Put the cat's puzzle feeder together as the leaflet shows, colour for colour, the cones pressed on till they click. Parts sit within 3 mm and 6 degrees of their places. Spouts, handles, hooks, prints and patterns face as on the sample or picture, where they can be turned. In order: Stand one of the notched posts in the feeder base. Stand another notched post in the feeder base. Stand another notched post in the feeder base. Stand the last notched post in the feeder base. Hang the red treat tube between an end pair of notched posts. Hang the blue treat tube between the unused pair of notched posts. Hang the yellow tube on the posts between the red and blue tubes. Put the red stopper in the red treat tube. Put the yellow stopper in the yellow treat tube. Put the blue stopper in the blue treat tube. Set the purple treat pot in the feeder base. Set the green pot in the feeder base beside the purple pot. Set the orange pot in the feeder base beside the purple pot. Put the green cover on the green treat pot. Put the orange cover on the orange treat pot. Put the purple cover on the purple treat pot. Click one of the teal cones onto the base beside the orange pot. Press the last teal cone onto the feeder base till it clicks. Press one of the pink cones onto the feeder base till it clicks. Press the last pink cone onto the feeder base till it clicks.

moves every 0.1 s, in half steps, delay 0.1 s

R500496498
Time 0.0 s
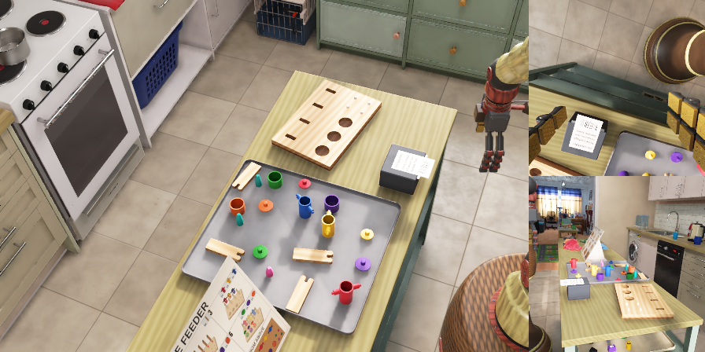C551 R627831535500600500496500400132e627685464

B500499500
B499495500
R502498498 B498489500
B496483500
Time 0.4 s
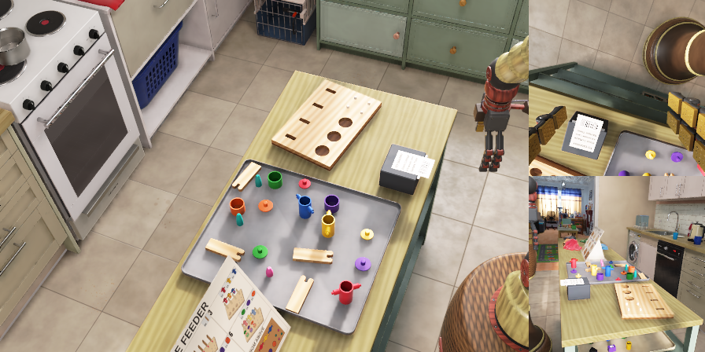C551 R627830536500600500496500400132e627686466

B495478500
B494473500
B493468500
B492463500
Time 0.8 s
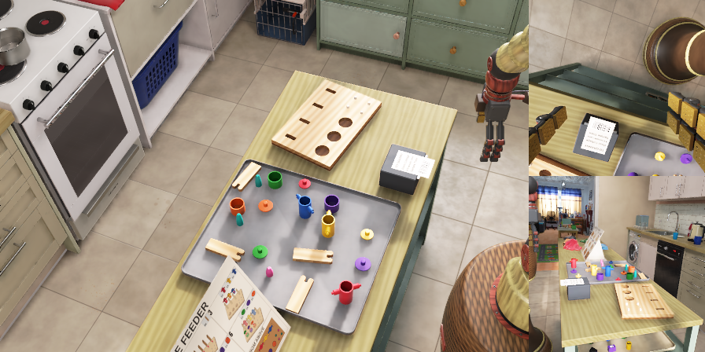C551 R630831547500600500496500400132e630686476

B491460500
B491457500
B490454500
B490451500
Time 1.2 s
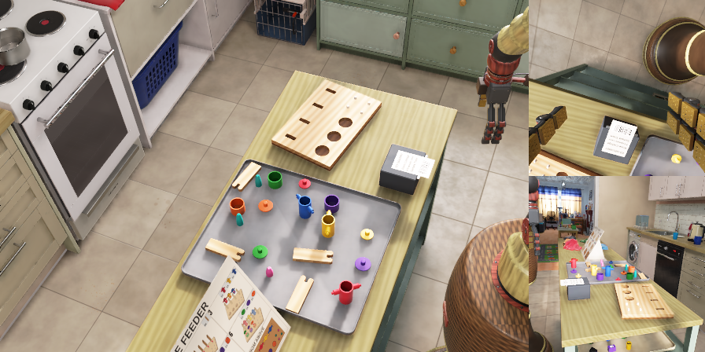C551 R635831564500600500496500400132e635686493

B489450500
B489449500
B489449500
B490449500
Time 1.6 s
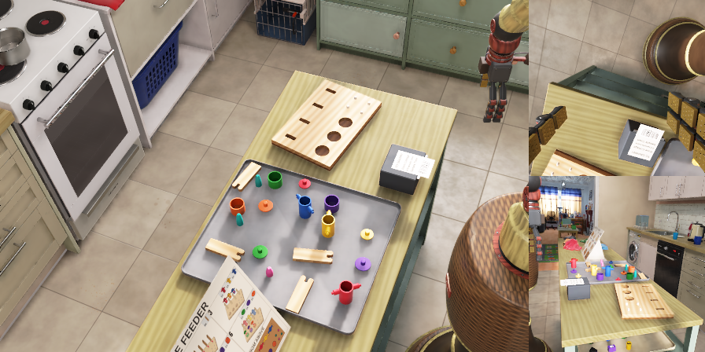C551 R640831585500600500496500400132e640686513

B490451500
B490453500
B490455500
B490458499
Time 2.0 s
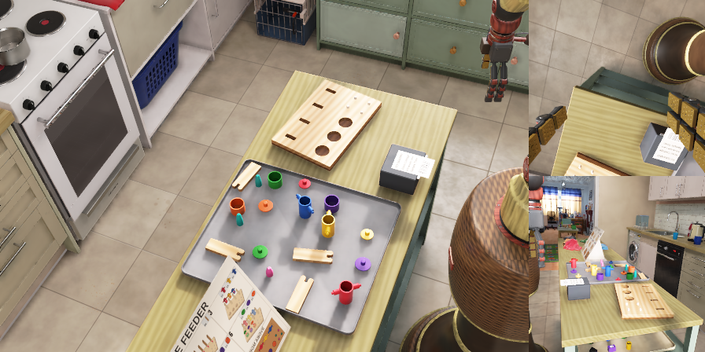C551 R645831604500600500496500400132e645685532

B491461499
B493465500
B494470500
B495475500
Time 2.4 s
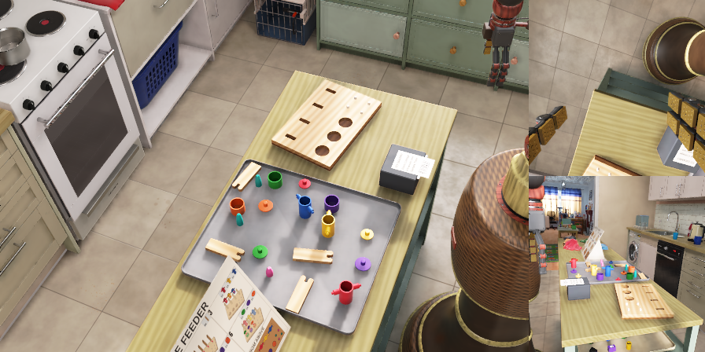C551 R649831618500600500496500400132e649685547

B496480500
B497486500
B498492500
hold
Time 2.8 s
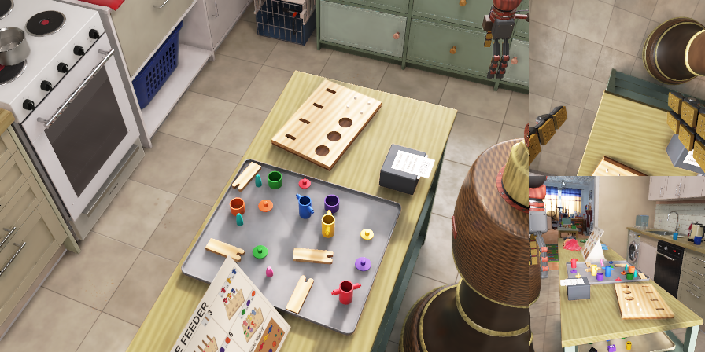C551 R651831624500600500496500400132e650685553

hold
hold
hold
hold
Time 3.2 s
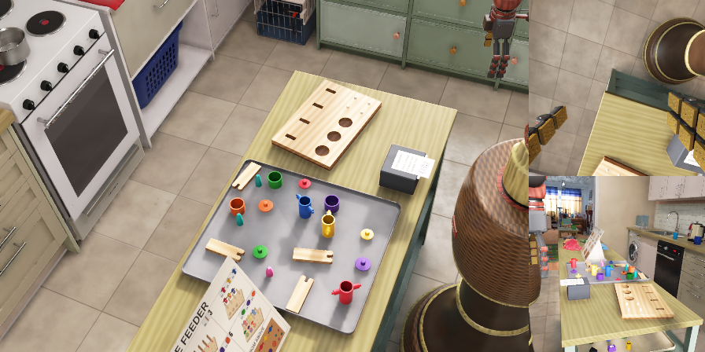C551 R651831624500600500496500400132e651685553

R485486488500500500460
R467474473500498502460
R443468452502494502460
R426472438502490504500
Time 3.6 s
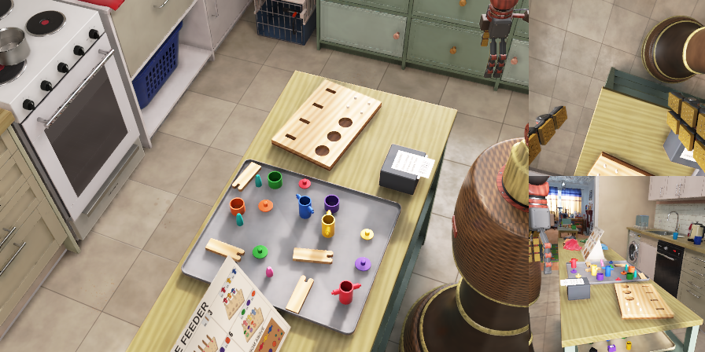C551 R644827620500600500498500400132e648682548

R415476429499488506500
R413480429497488508460
R415482427497488508460
R417484425497486508460
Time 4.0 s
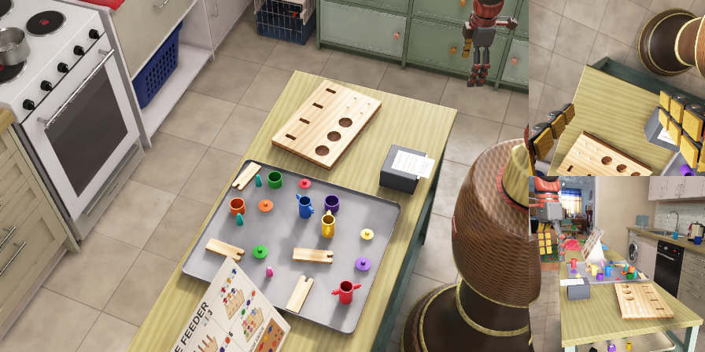C551 R627823605497600500506500400107e643678536

R418484419499486510460
R420484418499486510460
R420484416497488508500
R422484416497488508500
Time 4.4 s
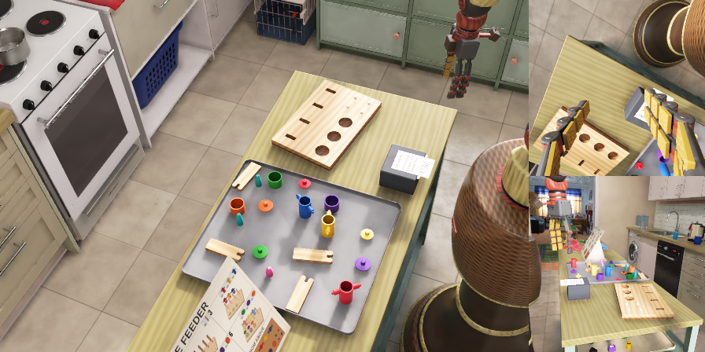C551 R611821589492600499515501401070e640674524

R424486414497488508500
R426486412497486510500
R429486408497486510500
R429486408497486508500
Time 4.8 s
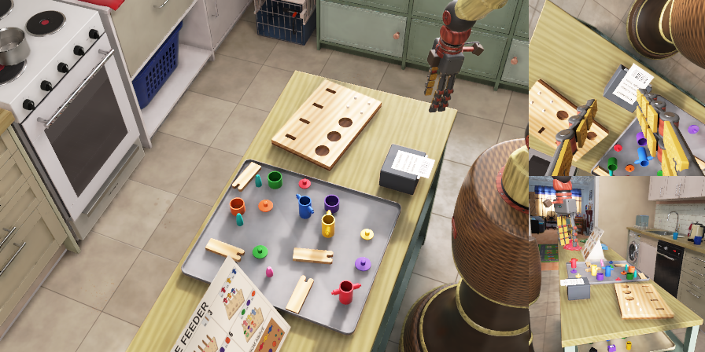C551 R595819571488599498524501403058e640672514

R431488407495486508500
R433488405495488508500
R435488403495488508500
R438486401497486510500
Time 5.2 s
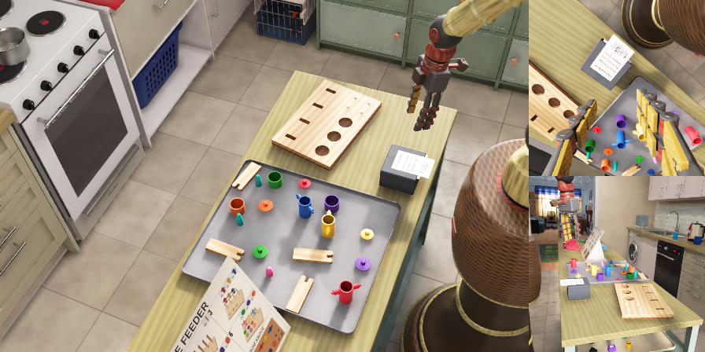C551 R582817552485599495532500405058e641671506

R440488401495486510500
R442488400495488508500
R444488400495488508500
R446488398495486508500
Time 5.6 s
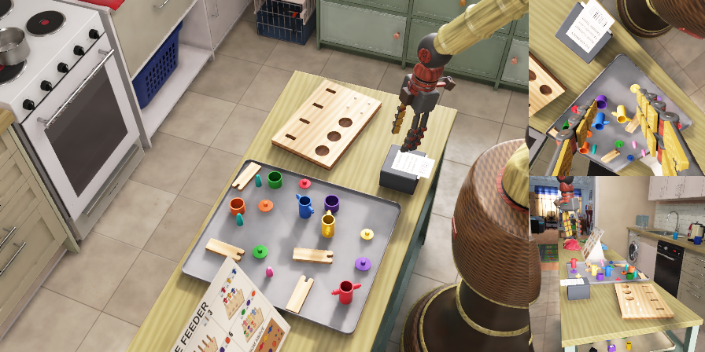C551 R570815532481598493540501408058e643670501

R450488396493486507500
R452488395493486507500
R453490393493486507500
R455490393495486508500
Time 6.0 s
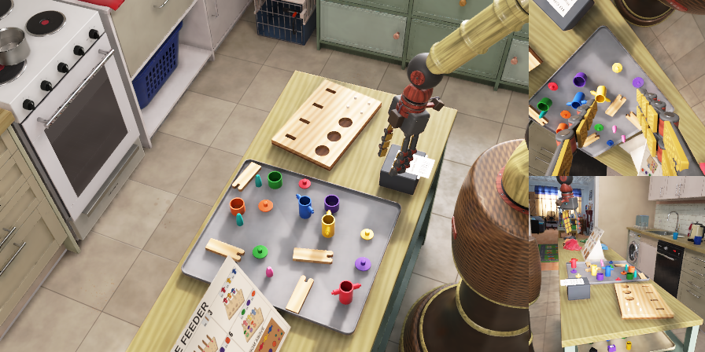C551 R560813511478597488549501413058e644670499

R458490393493486507500
R461490392493488507500
R463490390493488507500
R465490390493486507500
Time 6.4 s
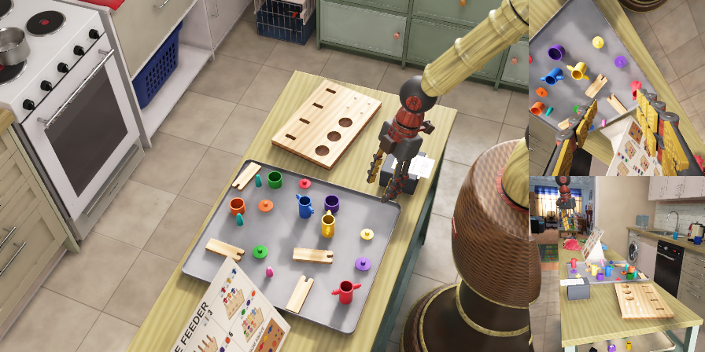C551 R552812489475596485556501417058e641670498

R468490394493486505500
R474492403493488505500
R480494424494490503500
R487496446496492504500
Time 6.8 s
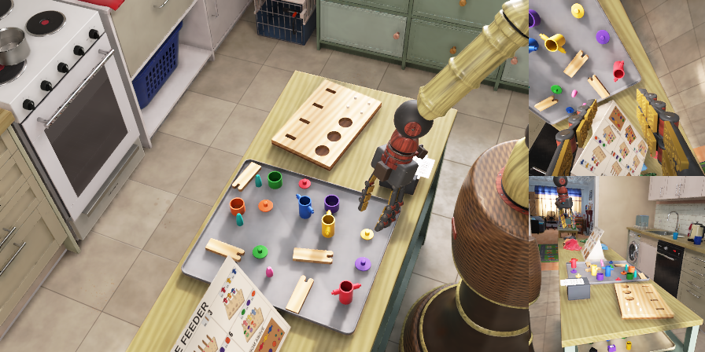C551 R547811469474595480562501422058e636671495

R493494473
hold
hold
hold
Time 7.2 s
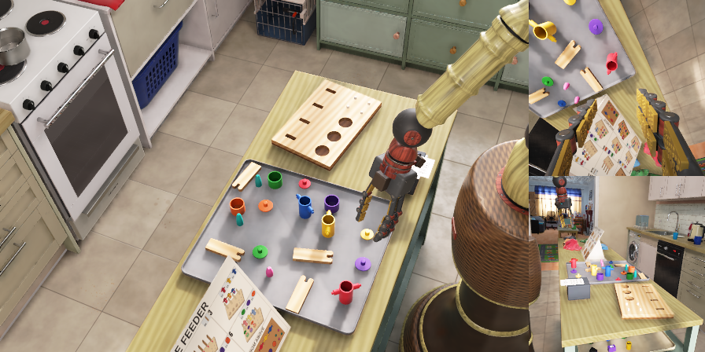C551 R546811465474594479564500423058e635671495

hold
hold
R502496502
R504494502
hold
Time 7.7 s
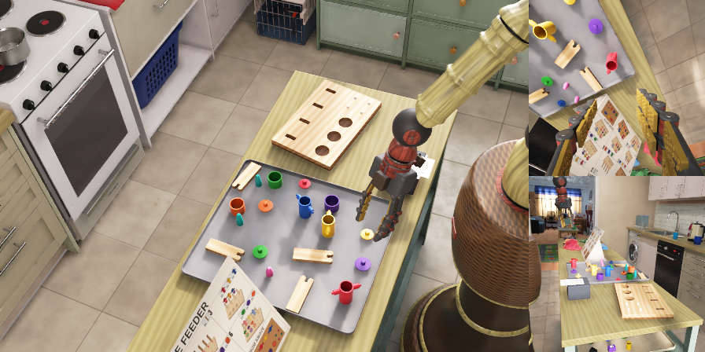C551 R546811465474594478564500423058e635671495

hold
hold
R483510504
R463524506500496500500
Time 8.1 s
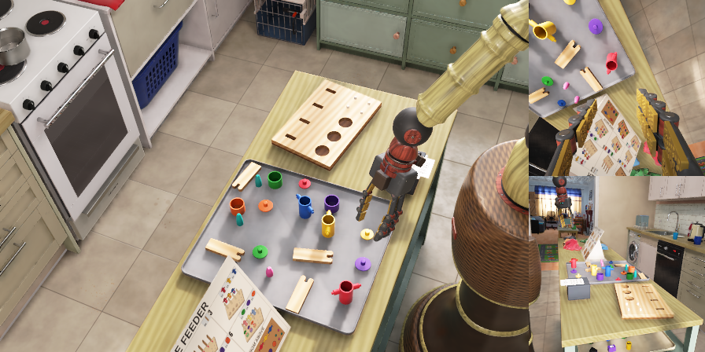C551 R545811465473594478564500423058e634671494

R439542508500488498500
R423552508502478496500
R415560509504474496500e374544491
R415560509504472496500e376550494
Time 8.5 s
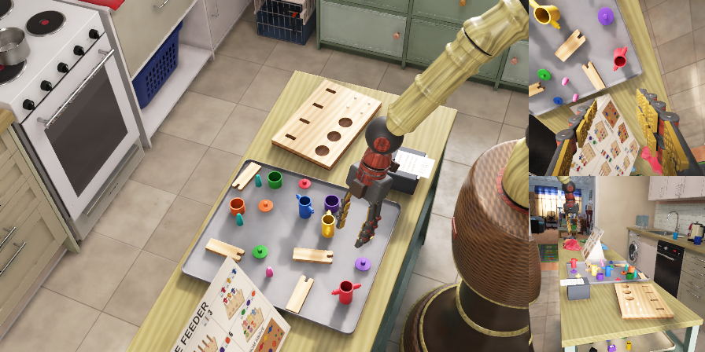C551 R530822467479595477573499432058e613678492

R417560510504472498500e382554496
R419560510504474498500
R421558510504474500500
R425556509504476500500
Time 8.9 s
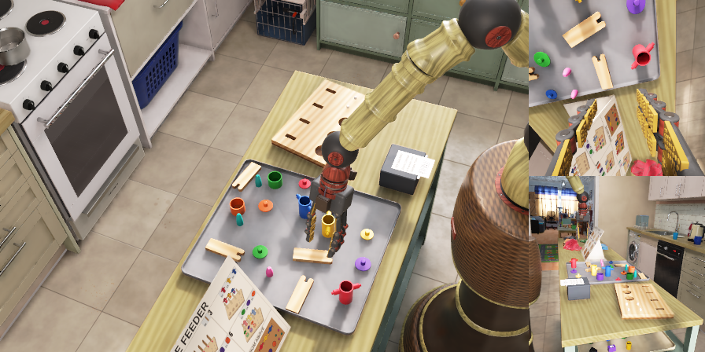C551 R512835468486596476585499447058e590690492

R443544506502480500500
R461528504502488500500
R483510504502494502500
hold
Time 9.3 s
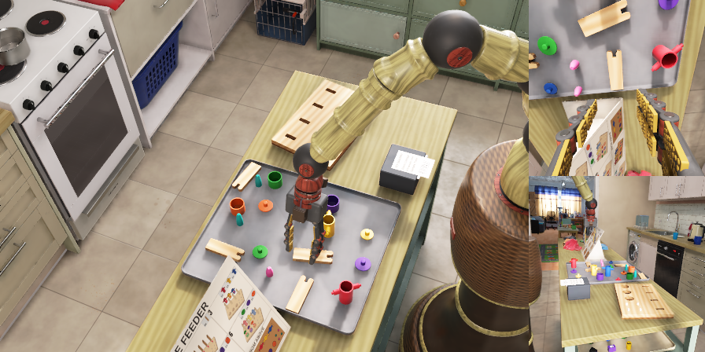C551 R503842468490597477590499456058e580697491

hold
hold
R500498500
R500508500e490516499
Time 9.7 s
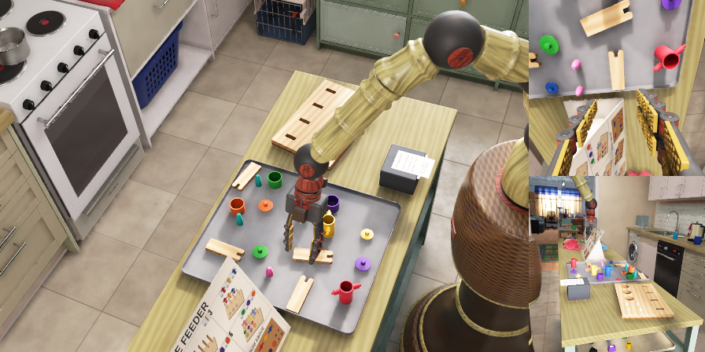C551 R503842468489597477590500456058e580697491

R502520502e490530499
R504538502e490544501
R504548502e486552501
R504544502e488550499
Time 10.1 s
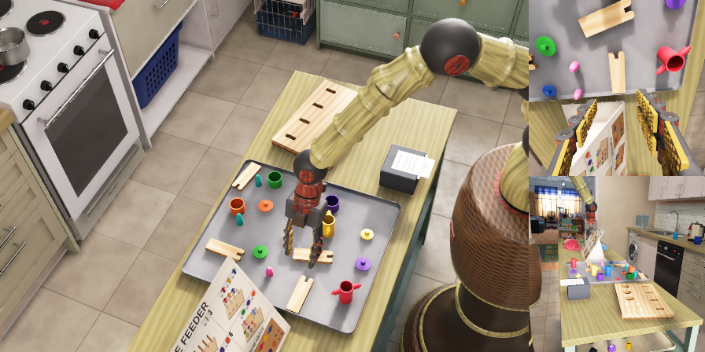C551 R503850468489597477590500456058e579704491

R502536502e492546499
R502532502e494544499
R504534502e492546499
R502534502e492544499
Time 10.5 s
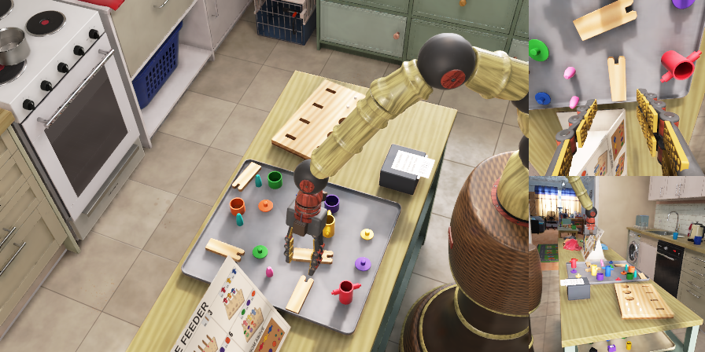C551 R503858468489597477590500456058e579712491

R502532502e492544499
R502534502e492544499
R502528502e496540500
R502516500e498530500
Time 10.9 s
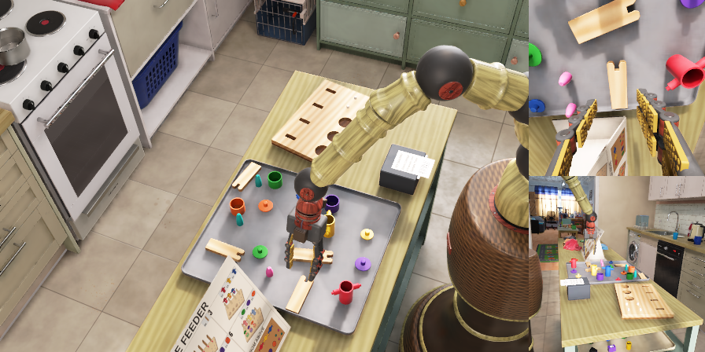C551 R503865469489597477590500456058e579720491

R502500500
hold
hold
hold
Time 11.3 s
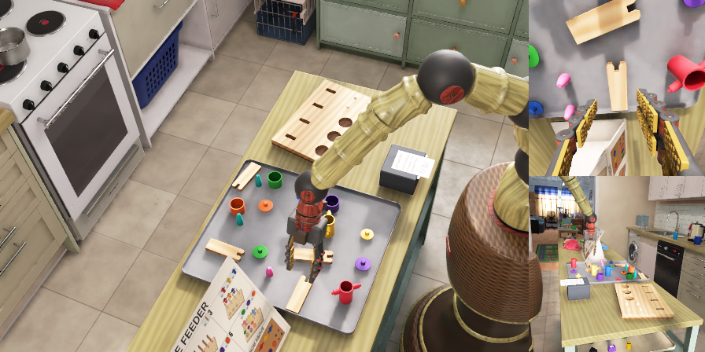C551 R503865468489597477590500456058e580721491

R495478506500504500500
R487458511500510500500
R463450524500530500500
R444464535500548500500
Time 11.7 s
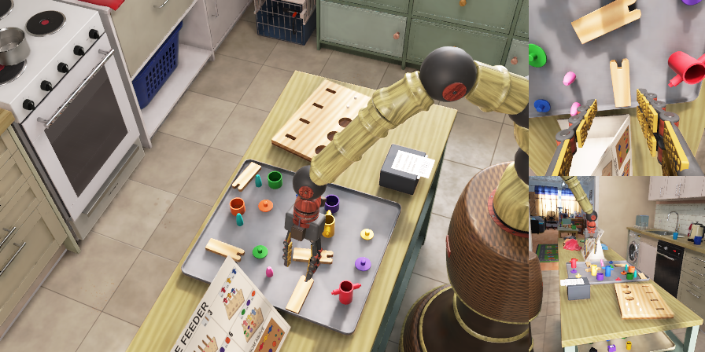C551 R499859470487597478585500448058e582718492

R429484543498560500500
R425498545500562500500
R427508545500562502500
R432512541500560502500
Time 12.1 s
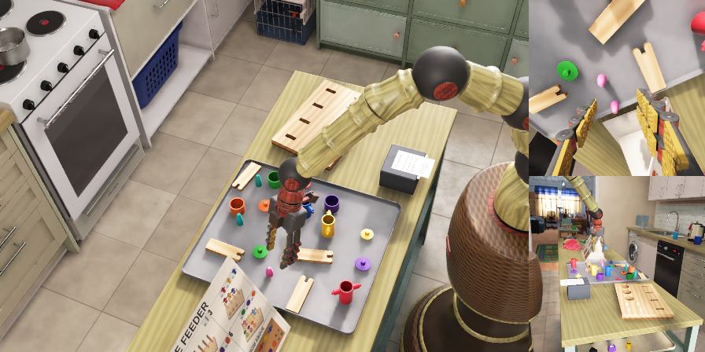C551 R484859479479597485556499417058e576721494

R438518540500556502500
R438520538502554502500
R440524538502554502500
R440524536500556502500
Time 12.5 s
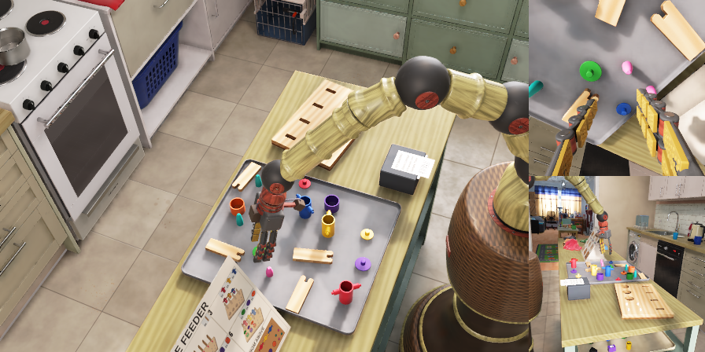C551 R470863486475597495520500402058e568729494

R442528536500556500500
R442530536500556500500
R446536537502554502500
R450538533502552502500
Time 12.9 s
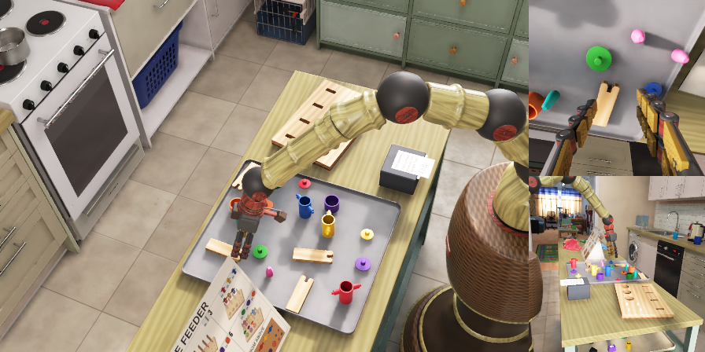C551 R458870493475597504481500402058e559739494

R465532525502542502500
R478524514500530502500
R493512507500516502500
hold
